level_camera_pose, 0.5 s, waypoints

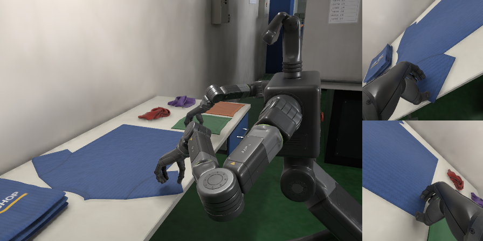R 51 562 1449, 0 100 0, -91 0 41, 38, tips 15 20 124, 21 73 125, 4 73 125, -12 74 122, -27 76 109. L -49 562 959, 0 100 0, 91 0 -41, 38, tips 15 -20 124, 21 -73 126, 4 -73 125, -12 -74 122, -28 -76 109. Base. Camera 1405, -1 33 94, 100 3 0
R513641612500600500409500541038t500500500i500500500m500500500r500500500l500500500 L488640490500600500591500459038t500500500i500500500m500500500r500500500l500500500 B500500500

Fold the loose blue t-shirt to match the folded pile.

R512647612500600500409500541038 L488647490500600501591500459038l500501500
